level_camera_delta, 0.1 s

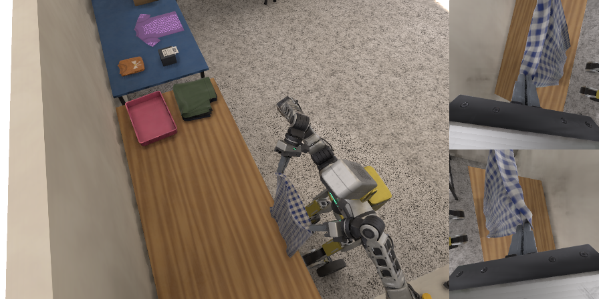R 167 1088 562, -34 70 -62, -74 -61 -28, 2. L 263 1085 324, -68 70 22, 73 62 29, 2. Base. Camera 2393, -5 85 52, 100 5 0

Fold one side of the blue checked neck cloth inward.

R491497497501500503498 L489499497498500500498 B500500500
